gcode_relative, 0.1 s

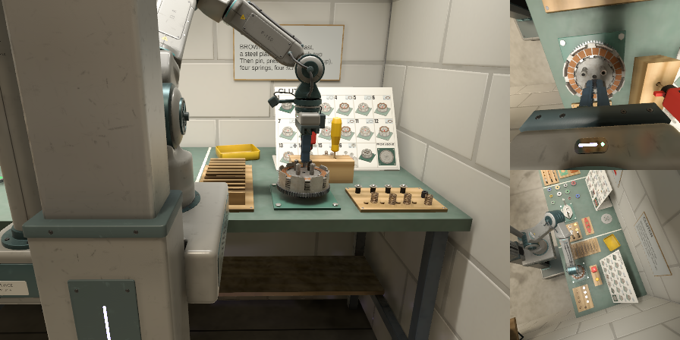R 338 -324 898, 0 0 -100, 100 0 0, 7. Base. Camera -573 -177 1155, 95 -2 -31, -1 -100 1

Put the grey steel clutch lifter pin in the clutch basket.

G91 G1 X-1.0 Y1.8 Z-0.1 A0.0 B0.0 C0.0 S0.1
